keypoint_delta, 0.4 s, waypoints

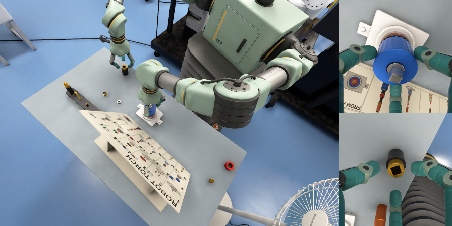R -162 663 580, 0 100 0, 77 0 64, 47, tips 0 -31 146, 27 16 146, -28 16 147. L -12 654 334, 0 100 0, 96 0 28, 57, tips 0 36 147, 32 -18 146, -32 -18 146. Base. Camera 744, 11 90 42, 99 -12 0

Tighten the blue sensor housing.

R500500500503500503496500498t500500500i500500500m500500500 L500499499445501561555501442t500504500i503498500m497498500 B500500500
